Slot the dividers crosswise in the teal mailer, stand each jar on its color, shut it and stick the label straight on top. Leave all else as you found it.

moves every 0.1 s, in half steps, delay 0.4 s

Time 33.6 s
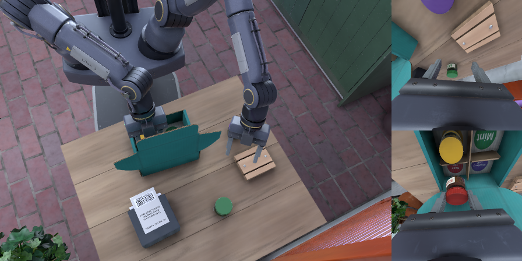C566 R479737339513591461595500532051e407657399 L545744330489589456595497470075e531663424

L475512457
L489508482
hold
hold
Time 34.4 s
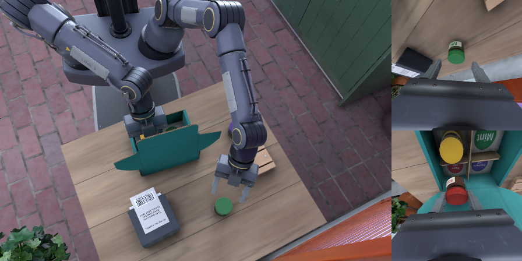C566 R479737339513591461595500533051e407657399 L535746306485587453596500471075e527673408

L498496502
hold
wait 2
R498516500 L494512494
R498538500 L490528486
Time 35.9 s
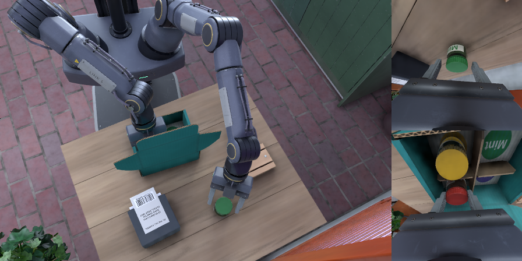C566 R478754339513591461595501533051e411661395 L532757300485587452596500471075e526681401

R498500502
hold
hold
hold
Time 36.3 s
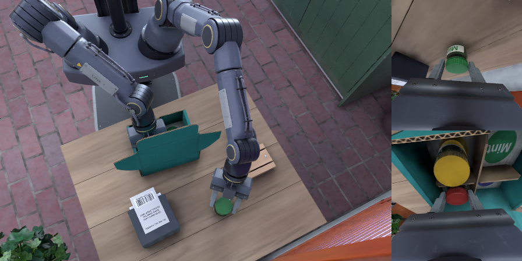C566 R478757339513591461595501533060e412662394 L532758300485586452596500471051e526681401

hold
R498480502 L500482504
R498462502 L504466510
R496446502500498500500 L517454533500496500500
R488442500500492500500 L528454557502494500500
R466432493500476500500 L540452579502492500500
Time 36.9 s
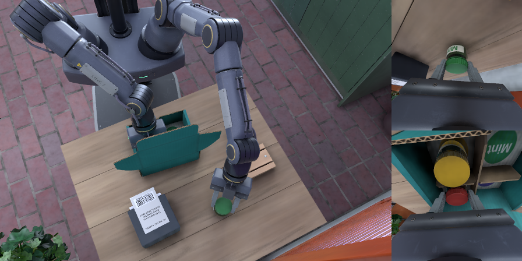C566 R478757339513591461595501533056e412662394 L532758300485586452596500471051e526681401

R440428486502460500469 L541454593502490500500
R422430482502448500500 L537456601502488500500
R415436478502442500500 L531460605502486500500
R421444476502438498500 L519464605504486500500
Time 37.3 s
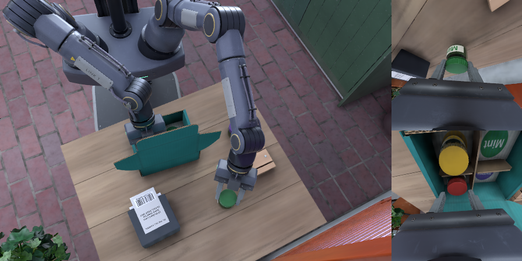C566 R477747339514591462594501535056e408659396 L536750306486587452596500473051e527674407

R429448470502436498500 L503466606504486500500
R445456468500434498500 L481468601504484498500
R461464467498434496500 L459472593504482498500
R477470467498434494500 L432476578502480498500
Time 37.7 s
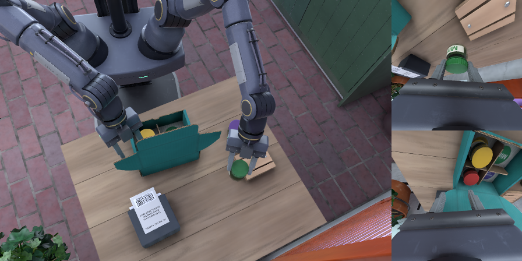C566 R463732335526592470575500566049e387656398 L544741327491587452598501482051e529661426

R489476468498436494500 L412480563502480500500
R497480470496438494500 L399486547500480500500
R501482472496440494500 L393492535500478500500
R503486480498454494500 L391496523498476500500
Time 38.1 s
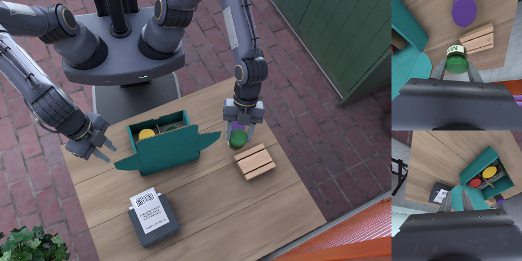C566 R450722327540591489531498595025e374664391 L540734351498588453600500496051e522649450

R504490488498470496500 L391498517496476500500
R502494496498484498500 L394506513496476502500
L406514509496478502500
L430522506496482502500
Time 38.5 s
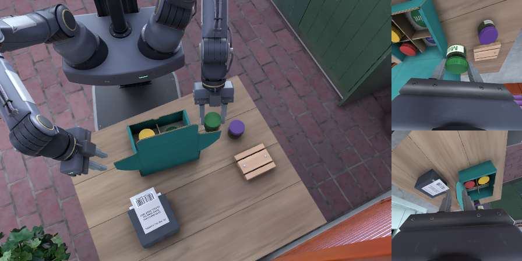C566 R449718321545589508486499599025e379675379 L518731360507588454599499512051e518646458

L458524505496488502500
L484514504
hold
L500498502
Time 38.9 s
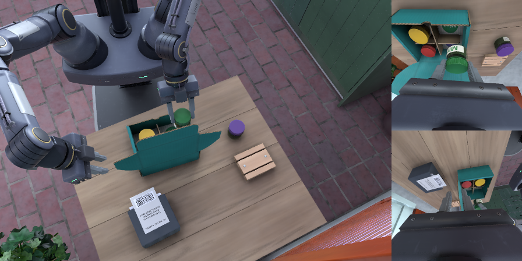C566 R449717319546588512475500597025e380677378 L499733362514587453596499527051e515645455

hold
hold
hold
hold
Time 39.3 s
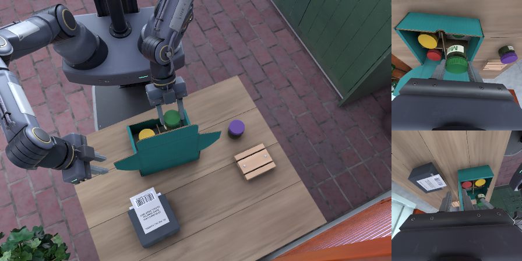C566 R449717319546588512476500597025e380677378 L493737363516587452595501532051e512645451

R502498502
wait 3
L500518502
L500538502
L500556502
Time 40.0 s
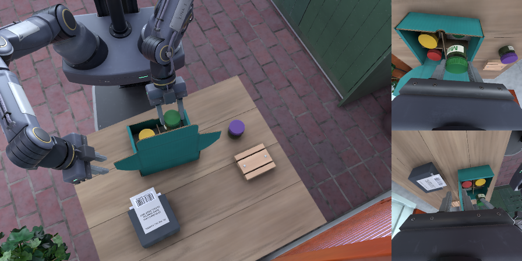C566 R450717319546588512476500597025e381677378 L493737363516587452595501532051e512645451

L500568502
L500564504
L500546504
L500532504
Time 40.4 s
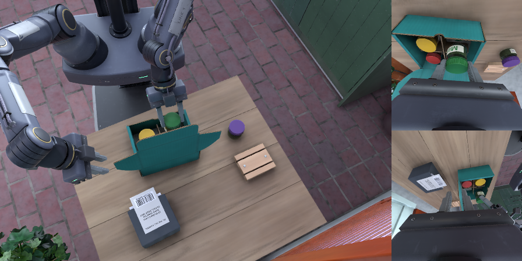C566 R450717319546588512476500597025e381677378 L493742362516587452595501532051e511645449

L500522502500500500510
L500512502500500500505
hold
hold
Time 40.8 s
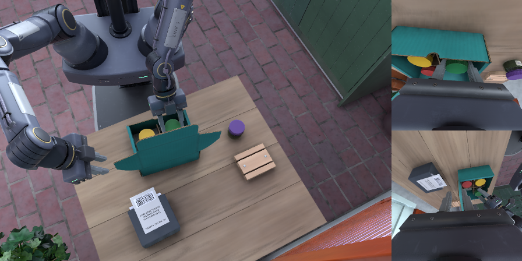C566 R450717319546588512476500597025e381677378 L493755363516587452595500532051e506646440

hold
L500500502
hold
hold
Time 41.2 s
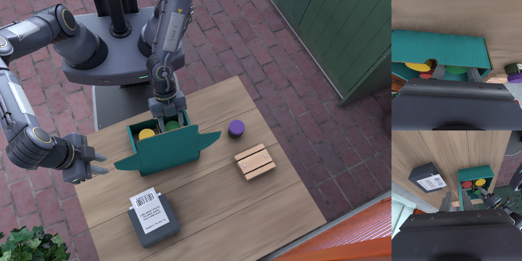C566 R450717319546588512476500597025e381677378 L493757363516586452595501532061e504647438

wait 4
L502500502
hold
hold
L500498502
L500496502
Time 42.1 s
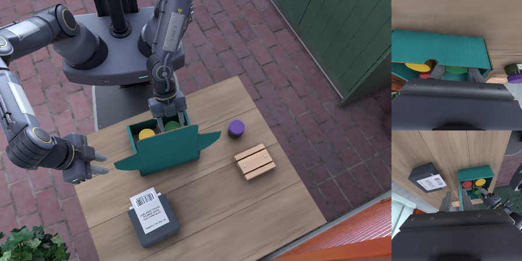C566 R450717319546588512476500597025e381677378 L493757363516586452595501532056e504647437

L500482502
L500466500
L500454500
L504450502
L518450505502498500500
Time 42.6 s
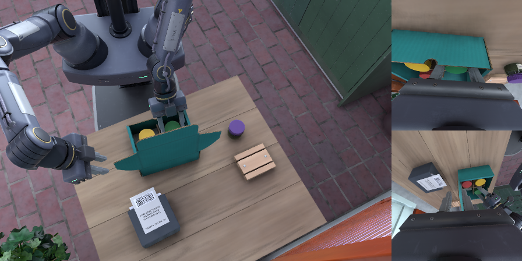C566 R450717319546588512476500597025e381677378 L494756363516587452595501532056e505647438

L536458507504496500519
L560472510506494500500
L582486514506490500500
L595496519506486500500
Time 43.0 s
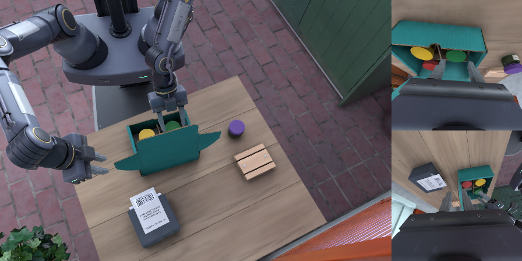C566 R450717319546588512476500597025e381677378 L494747363516587453595501532056e509646444

L599500521504486502500
L605500523504486502500
L603500521504486502500
L597502519504488502500
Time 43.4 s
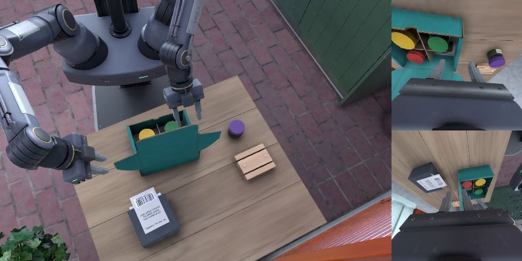C566 R450717319546588512476500597025e381677378 L511742365518589458592499539072e516646453

L588506515504490502500
L566510508504492500500
L538514501502496500500
R498498502 L518508501
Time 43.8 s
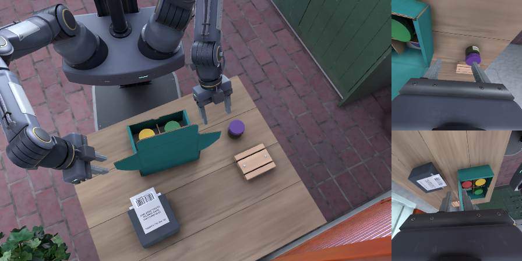C566 R450717319546588512476500597025e381677378 L533743370520591463588500548075e519647457

L506502502
hold
hold
hold
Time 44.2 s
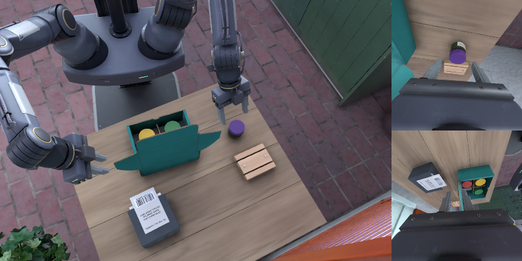C566 R450717319546588512476500597025e381677378 L543745370521591465586500551075e520647455

hold
L498498502
L496498500
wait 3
L502514496
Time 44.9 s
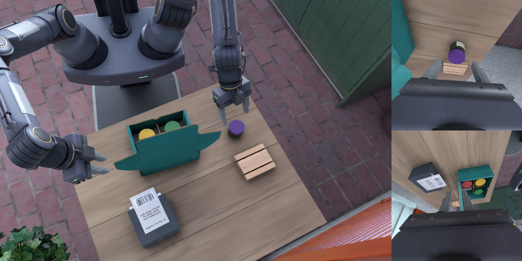C566 R450717319546588512476500597025e381677378 L543745370521591465586500551075e520647455

L506530490
L510542486
L510546484
L508540486
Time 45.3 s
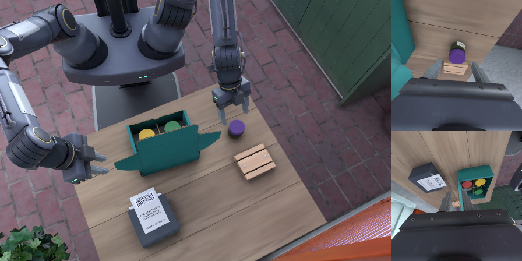C566 R450717319546588512476500597025e381677378 L543746370521591465586500551075e520647453

L506526490500500500467
L502512496
L500504500
hold
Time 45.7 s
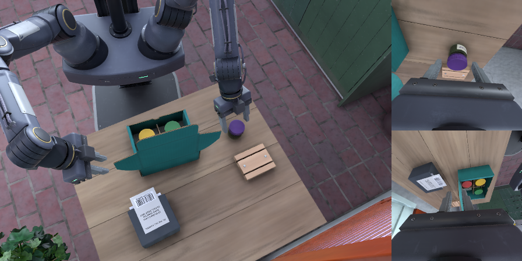C566 R450717319546588512476500597025e381677378 L546756366521591465586500551075e521649444

hold
hold
hold
hold
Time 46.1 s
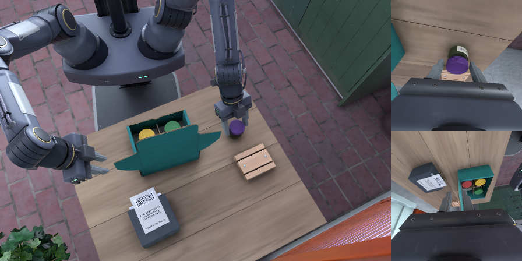C566 R450717319546588512476500597025e381676378 L546758365521591465586500551051e521650441

hold
L496484500
L490466498
L472450489500504500500
L451444481500508498500
L433438476500510498500
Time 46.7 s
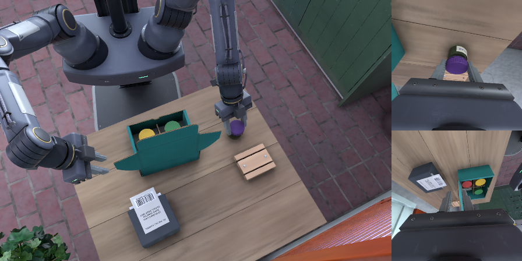C566 R450717319546588512476500597025e381677378 L546757365521591465586500551051e521650442

L421436476500512500500
L415436476500512500500
L413442477500510500500
L409454473498510502500
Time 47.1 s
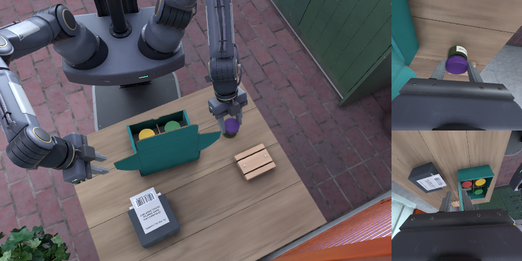C566 R450717319546588512476500597025e381677378 L536745361520591465588499547051e519648447

L403470467498510502500
L409492461500510500500
L421510460500510500500
L443522468500508500500
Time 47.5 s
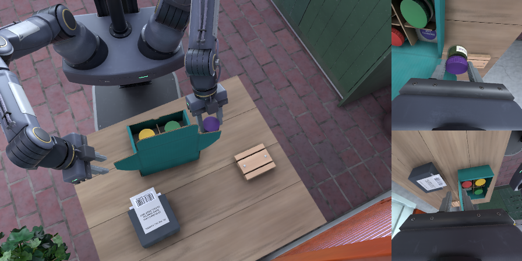C566 R450717319546588512476500597025e381677378 L517733356516591463592500540051e516647448

L467524481
R500498504 L486514492
L496504498
hold
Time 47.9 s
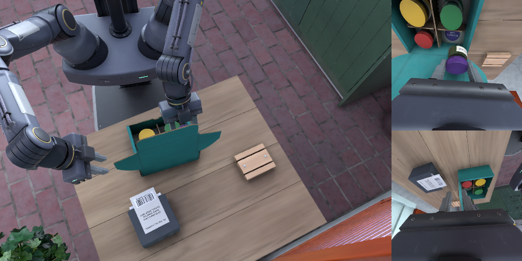C566 R450717319546588512476500597025e381677378 L501734348514591462594500534051e511647441

hold
hold
hold
L502498504
hold
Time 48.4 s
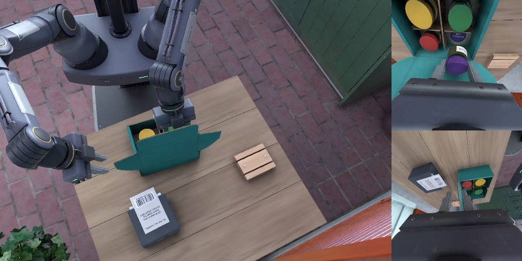C566 R450717319546588512476500597025e380676378 L499737346514591462594499533051e509648436

L502498502
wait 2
L500516502
L500538502
L500558502
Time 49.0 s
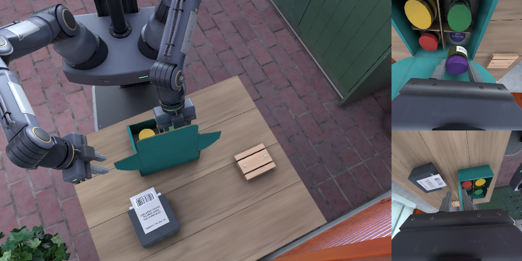C566 R450717319546588512476500597025e380676378 L499737346514591462594499533051e509648436

L500568502500502500500
L500560502
L500546504
L498532504
